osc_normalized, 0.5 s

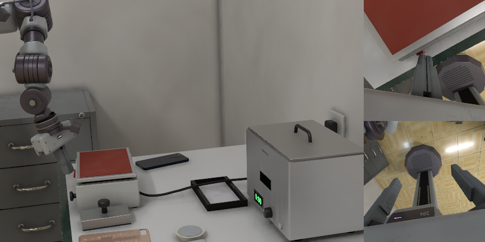R 292 -98 351, 0 0 -100, 0 -100 0, 104. L 484 17 36, 30 -1 -96, -71 -67 -21, 0. Camera 469 -1525 573, 20 95 -26, 97 -22 -4

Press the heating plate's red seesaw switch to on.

[0.003, 0.000, -0.001, 0.000, 0.000, 0.000, -1.00, 0.004, -0.002, 0.041, 0.000, -0.001, 0.006, 1.00]
